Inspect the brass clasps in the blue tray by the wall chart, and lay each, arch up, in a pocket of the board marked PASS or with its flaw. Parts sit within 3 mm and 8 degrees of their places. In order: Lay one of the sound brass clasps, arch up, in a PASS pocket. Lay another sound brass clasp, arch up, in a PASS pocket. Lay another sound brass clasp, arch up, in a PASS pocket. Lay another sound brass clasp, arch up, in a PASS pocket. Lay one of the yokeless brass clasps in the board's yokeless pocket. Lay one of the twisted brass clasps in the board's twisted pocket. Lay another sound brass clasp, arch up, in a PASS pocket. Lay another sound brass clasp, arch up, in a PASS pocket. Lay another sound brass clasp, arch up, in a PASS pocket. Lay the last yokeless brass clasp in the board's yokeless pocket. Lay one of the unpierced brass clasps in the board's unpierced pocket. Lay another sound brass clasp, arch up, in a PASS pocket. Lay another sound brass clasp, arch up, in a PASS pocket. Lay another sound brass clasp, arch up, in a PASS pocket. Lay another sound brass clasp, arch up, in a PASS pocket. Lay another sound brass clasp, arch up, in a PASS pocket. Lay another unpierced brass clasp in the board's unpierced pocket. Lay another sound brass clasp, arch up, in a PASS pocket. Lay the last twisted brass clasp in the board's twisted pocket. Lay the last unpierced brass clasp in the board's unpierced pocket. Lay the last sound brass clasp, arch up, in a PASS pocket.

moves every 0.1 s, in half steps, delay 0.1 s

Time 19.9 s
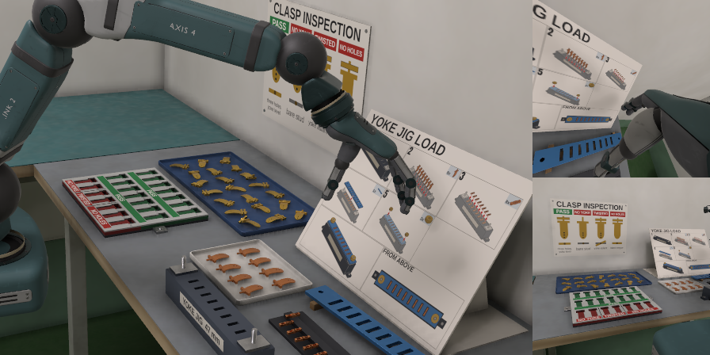C520 R546608531500600500598500481096t515488623i521606624m504606625e430549550

hold
B495500503
B483500511
B467499523
R496496499 B453499533
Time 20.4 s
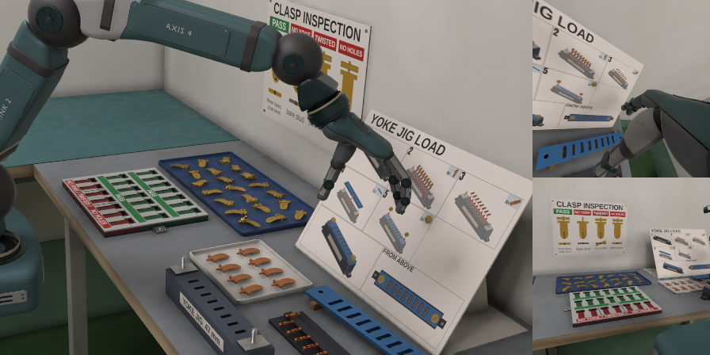C520 R541609534500600500599500484096t515488623i521606624m504606625e424549548

B445498537
R498500501 B442498538
B446498537
B456499529
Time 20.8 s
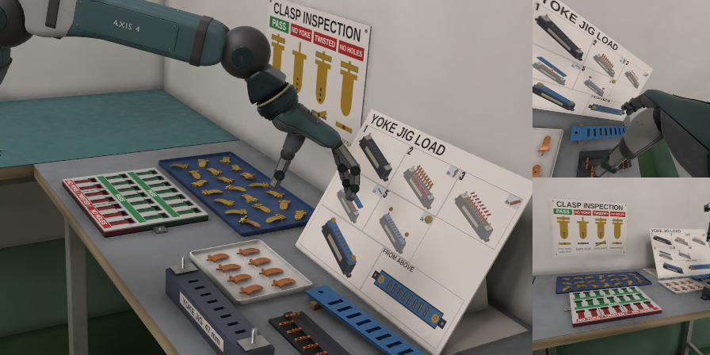C520 R520608542500600500600500495096t515488623i521606624m504606625e403549543

B470499520
R504502501
R504502499 B498500506
R504502501 B502500511
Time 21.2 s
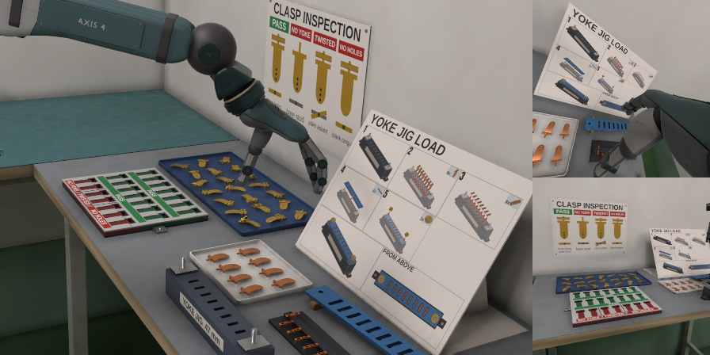C520 R513608544500600500600500498096t515488623i521606624m504606625e396549541

B500500523
B500500534
R499500503 B500500543
B500500551
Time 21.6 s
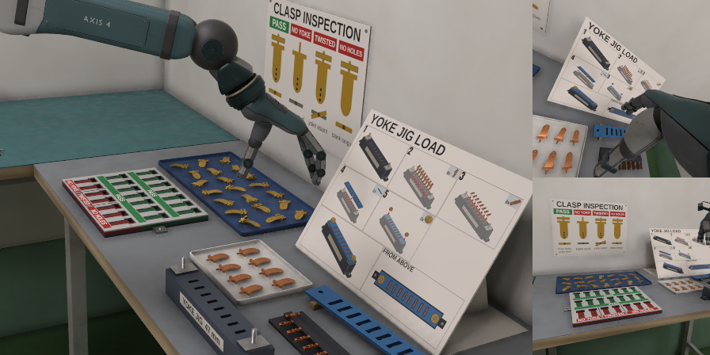C520 R512609559500600500600500507096t515488623i521606624m504606625e396549546

B500500558
B500500565
R501500502 B500500570
B500500576
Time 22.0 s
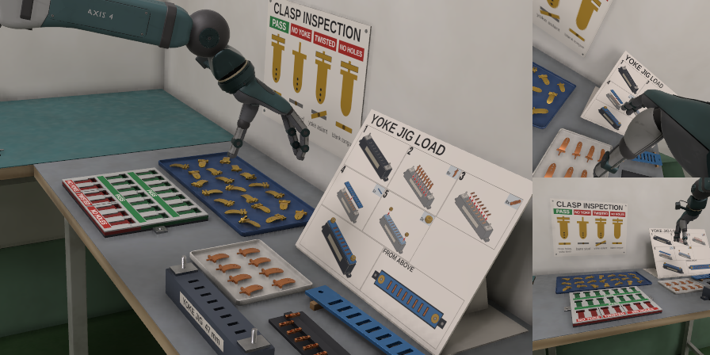C520 R505609589500600500597500525096t515488623i521606624m504606625e392549555

B500500580
B500500583
B500500585
B500500586
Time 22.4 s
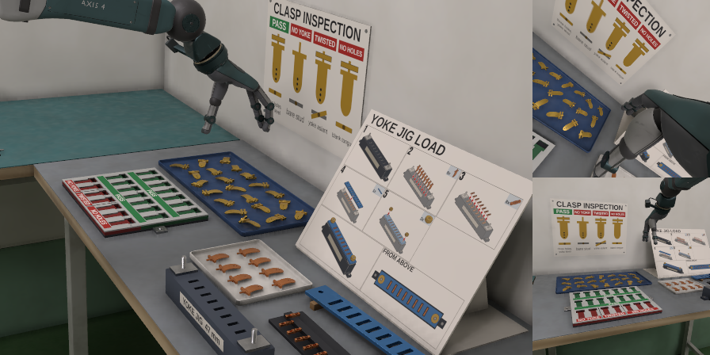C520 R487609625500600500588500547096t515488623i521606624m504606625e386549565

B500500586
R498500501 B500500583
B500500581
B500500578
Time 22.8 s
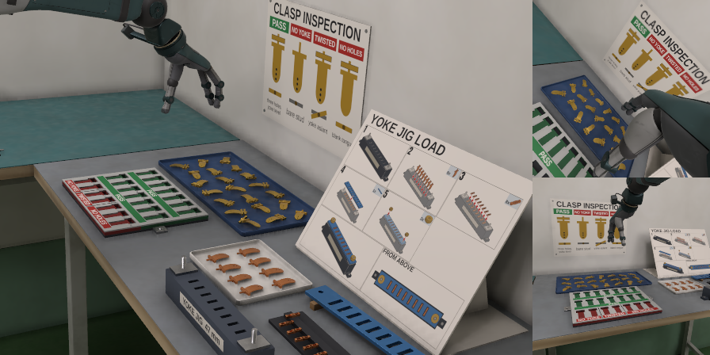C520 R461609656500600500574500567096t515488623i521606624m504606625e377549574

B500500573
B500500567
B500500560
R502500499 B500500552
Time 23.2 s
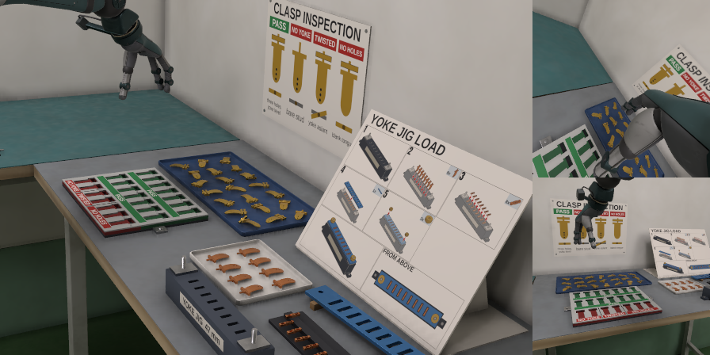C520 R435609677500600500560500580096t515488623i521606624m504606625e369549580

B500500544
B500500535
B500500526
R500500500 B500500516
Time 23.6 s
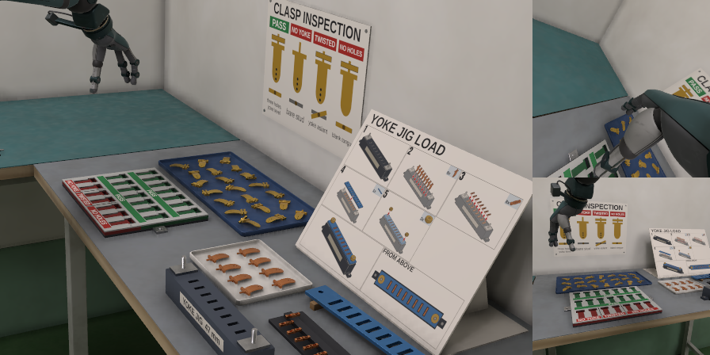C520 R419609685500600500551500586096t515488623i521606624m504606625e364549582

R504500499
B508500502
B522500501
R498502505 B538500502
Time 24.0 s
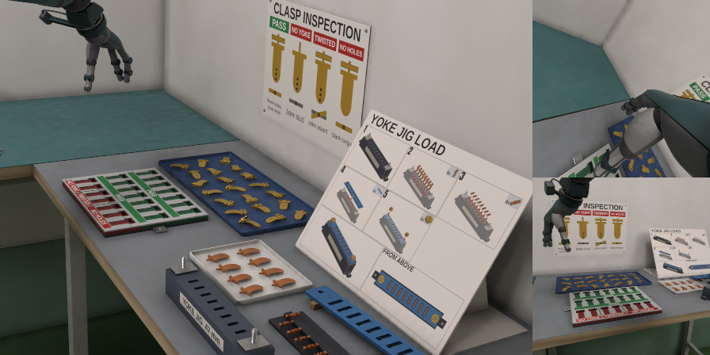C520 R417608689500600501550500587096t515488623i521606624m504606625e363549586

B550500503
B558500504
B560500505
B557501505
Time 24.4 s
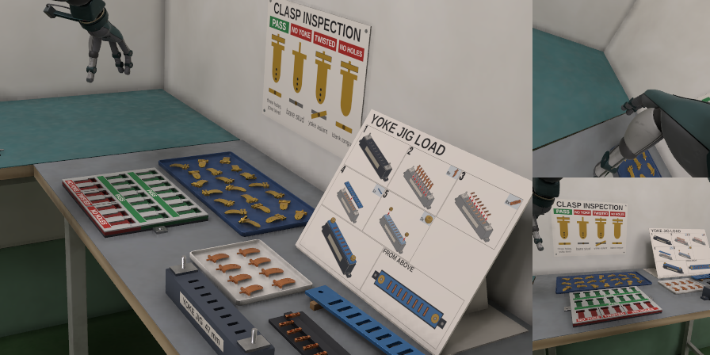C520 R414609713500600500549500587096t515488623i521606624m504606625e360549608

B549500504
B537500501
B522500500
hold
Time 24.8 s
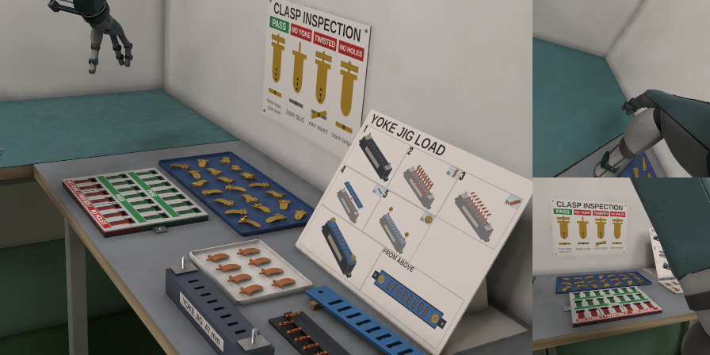C520 R411609730500600500548500588096t515488623i521606624m504606625e359549624

hold
hold
hold
hold
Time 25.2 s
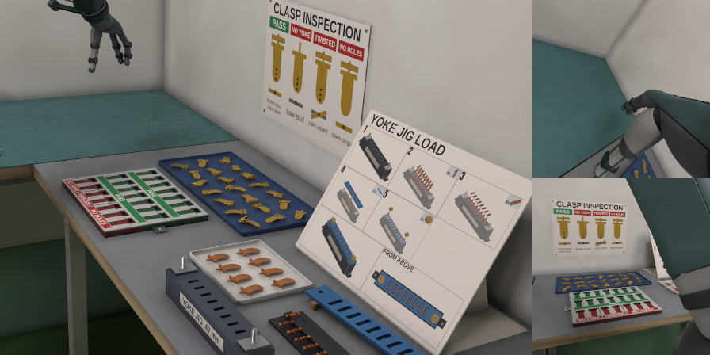C520 R411609730500600500548500588096t515488623i521606624m504606625e358549624

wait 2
Ri499500500m500495500
Ri497500500m500471496
Ri495500500m501447477
Rm502449460
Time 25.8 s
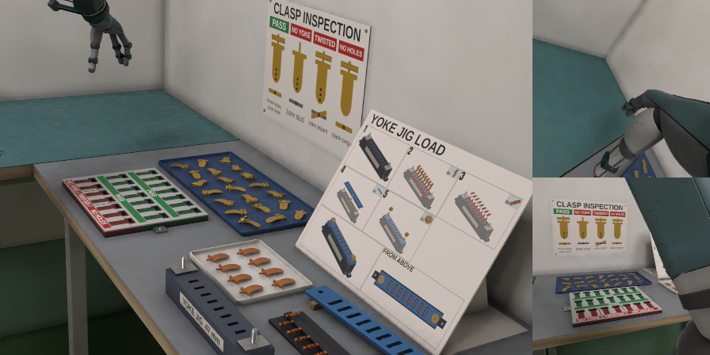C520 R411609729500600500548500588092t515488623i519606624m504586623e358549624

Ri497500500m502470456
Rm501490472
hold
hold
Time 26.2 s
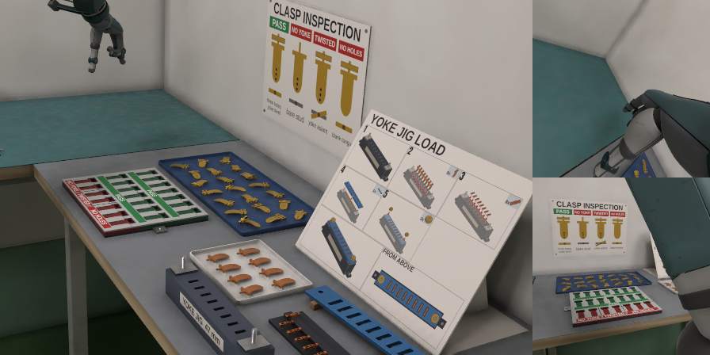C520 R411609729500600500548500588071t515488623i515605624m506544575e358549624

R509502495500502500500t500504501i500493501
R519506487500504500500i500493502
R534512475500508500500t500514503i500483502m500500498
R547516466500510500500t500506501i500497501m501500500
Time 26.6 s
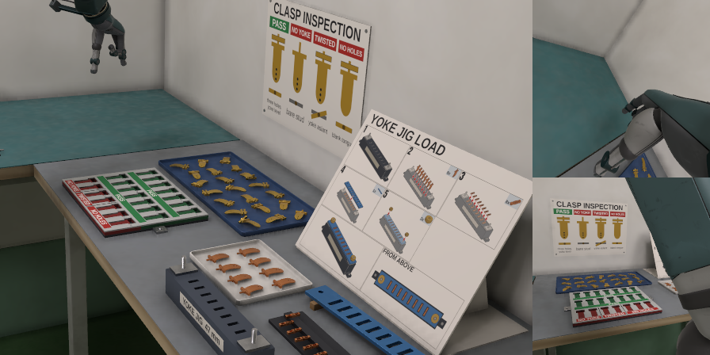C520 R413609728500600500550500587064t515492624i515598626m506544574e359548624

R567520455500514500500t500513502i500489501m500500498
R579524447500518500500t500500499i500504499m500500501
R587528440500520500500t500504500i500495500m500500499
R593528438500520500500t500495499i500507499m500500501
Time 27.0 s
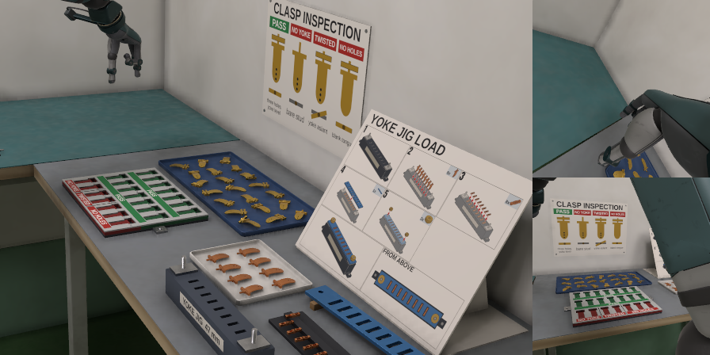C520 R427614718499600500559500581051t515501625i515591626m506544573e363548621

R594530437499520498500i500505499
R594530437499518498500
R592528436500518500500
R594528435500520500500
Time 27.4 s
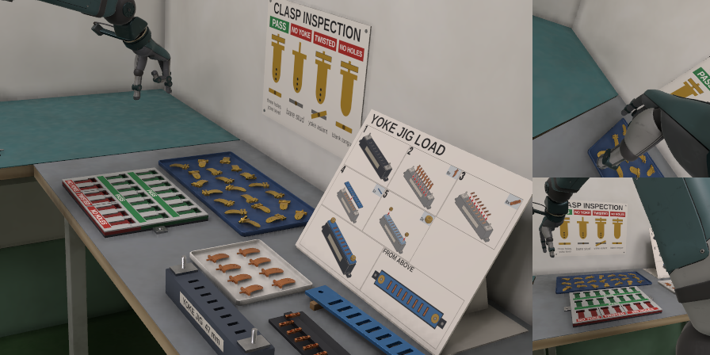C520 R446620706500600500570500572057t515498625i515596625m506544574e369550620

R594530435500520500500
R594530435500518500500
R594528435499518498500
R592528436499518498500
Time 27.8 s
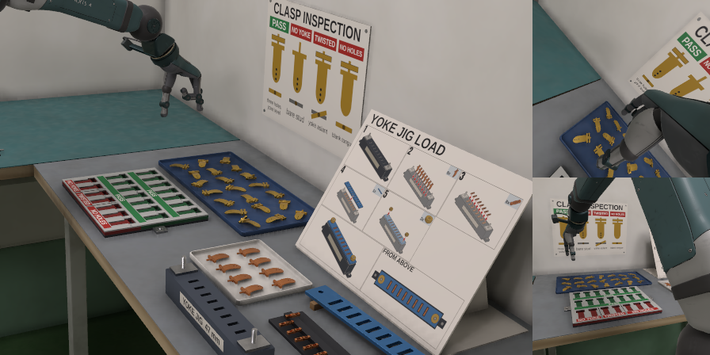C520 R465626694500600500579500561057t515498625i515596625m506544574e378554619

R590528436500516500500
R585530440500516500500
R571532449499512498500
R552534462499508498500
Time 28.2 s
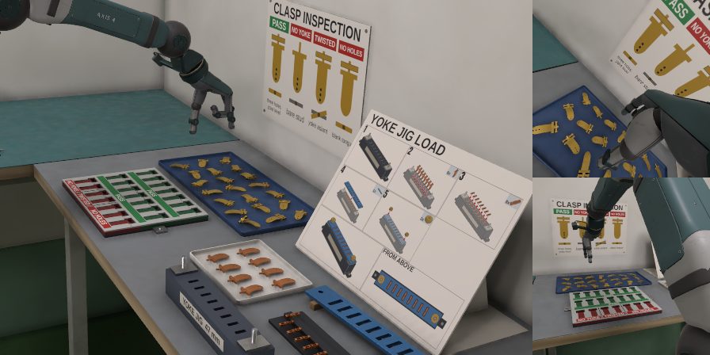C520 R482632681499600500586501552057t515498625i515596625m506544574e387559618

R530532477
R513526489500502500500
R502516495
hold
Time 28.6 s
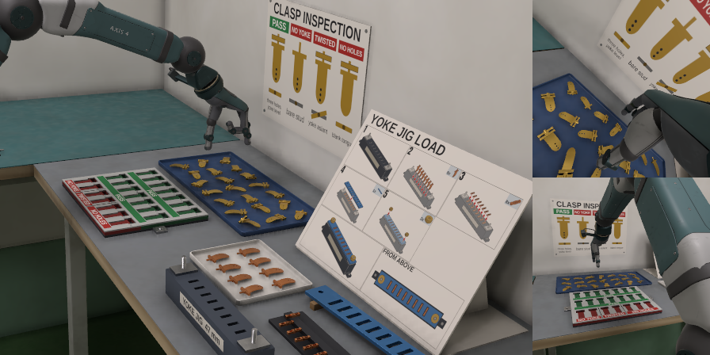C520 R488638678500600500587500549057t515498625i515596625m506544574e390562619

hold
R500498500
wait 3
R494508502499500503500
R487516507496498508500
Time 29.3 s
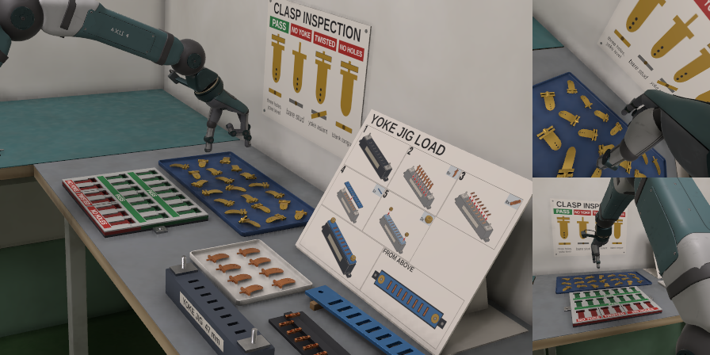C520 R488639677500600500587500549057t515498625i515596625m506544574e390562619

R473532514492496513500
R462546518491494516500
R456554520491494516500
R459552521491494516500
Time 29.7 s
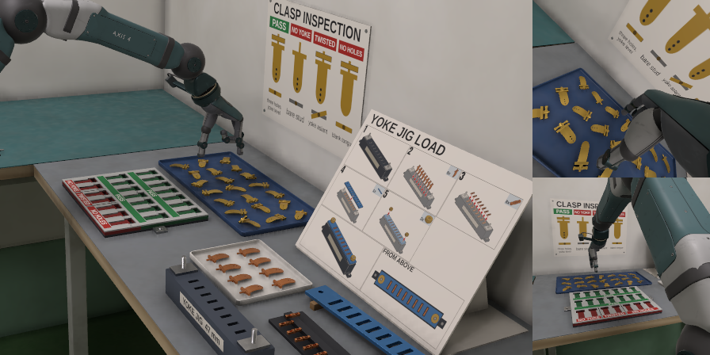C520 R481646680491599494585511551057t515498625i515596625m506544574e391564622

R467540516492496513500
R479526512494496508500
R489510506498498505500
R496504501
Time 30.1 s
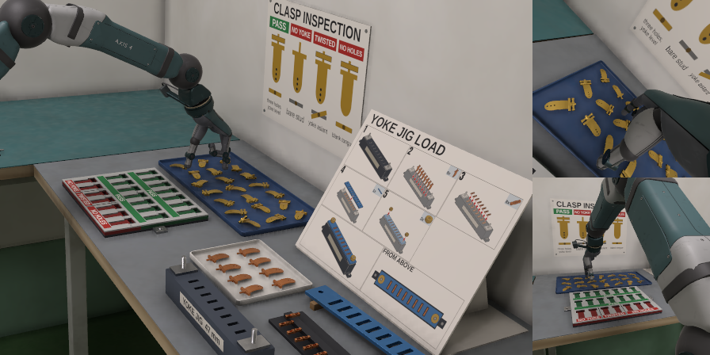C520 R475653683483598489582520553057t515498625i515596625m506544574e392566624

R500500500
hold
hold
hold
R498508501
